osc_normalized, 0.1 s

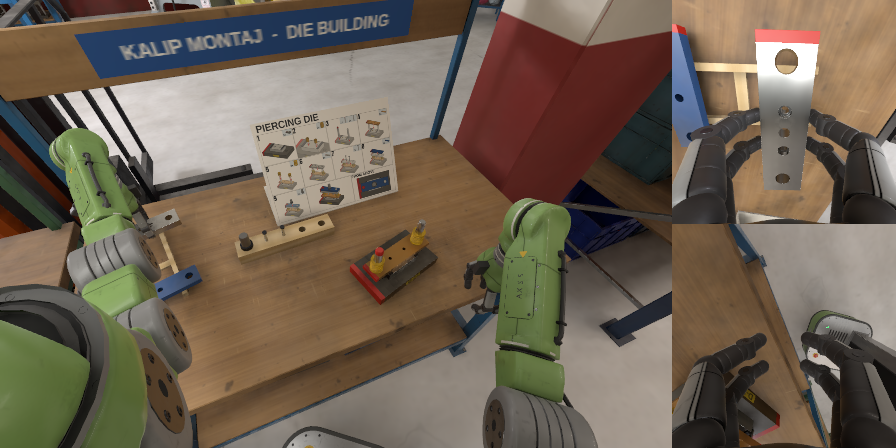R 502 -219 78, 0 0 -100, -96 -27 0, 38, tips 18 -26 146, 18 27 147, -18 27 147, -18 -27 147. L 468 652 88, 0 0 -100, 65 76 0, 45, tips 18 31 146, 18 -30 146, -18 -31 146, -18 31 146. Base. Camera 110 26 712, 62 16 -77, 25 -97 0

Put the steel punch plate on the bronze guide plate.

[-0.001, -0.003, 0.000, 0.000, 0.000, 0.000, 0.41, 0.000, 0.000, 0.000, 0.000, 0.000, 0.000, 0.000, 0.000, 0.000, 0.000, 0.000, 0.000, 0.022, -0.137, 0.034, 0.000, 0.000, 0.000, 0.51, 0.000, 0.000, 0.000, 0.000, 0.000, 0.000, 0.000, 0.000, 0.000, 0.000, 0.000, 0.000, 0.000, 0.000, 0.000]
